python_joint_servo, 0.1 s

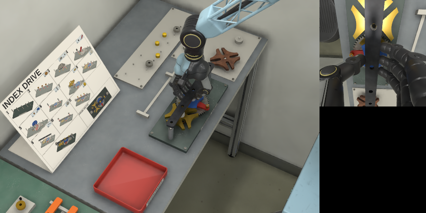R joints 38 29 38 117 -26 43 15, 622 -69 94, -1 0 -100, 100 2 -1, 24, tips 0 -26 175, 30 21 178, 0 21 178, -30 22 178. Torso joints 495. Base. Camera 154 940 1371, 32 -54 -78, -86 -51 0
arm.servo_j([0.662, 0.503, 0.663, 2.034, -0.446, 0.759, 0.256])
arm.gripper.move(0.024)
arm.move_thumb(0.000, -0.026, 0.175)
arm.move_index(0.030, 0.021, 0.178)
arm.move_middle(0.000, 0.021, 0.178)
arm.move_ring(-0.030, 0.022, 0.178)
torso.move(0.495)
base.move(0.000, 0.000, 0.000)

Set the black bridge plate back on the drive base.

arm.servo_j([0.654, 0.507, 0.657, 2.032, -0.448, 0.756, 0.267])
arm.gripper.move(0.009)
arm.move_thumb(0.000, -0.004, 0.166)
arm.move_index(0.030, 0.007, 0.173)
arm.move_middle(0.000, 0.008, 0.174)
arm.move_ring(-0.030, 0.010, 0.174)
